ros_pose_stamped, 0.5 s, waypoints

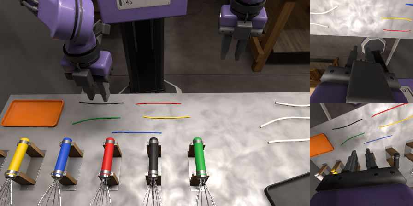R 542 -162 157, 0 0 -100, 28 96 0, 26. L 485 193 186, 0 0 -100, -30 -96 0, 26. Camera 903 -62 579, -59 6 -80, 15 99 -3
right_pose: {position: {x: 0.5418, y: -0.1621, z: 0.1572}, orientation: {x: 0.141, y: 0.990, z: -0.001, w: 0.000}}
right_gripper: {position: 0.0265}
left_pose: {position: {x: 0.4847, y: 0.1931, z: 0.1856}, orientation: {x: -0.989, y: 0.149, z: 0.000, w: 0.001}}
left_gripper: {position: 0.0260}

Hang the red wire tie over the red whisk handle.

right_pose: {position: {x: 0.4939, y: -0.1072, z: 0.1048}, orientation: {x: 0.522, y: 0.853, z: -0.002, w: 0.001}}
left_pose: {position: {x: 0.4913, y: 0.1113, z: 0.1157}, orientation: {x: -0.838, y: 0.545, z: -0.002, w: 0.001}}
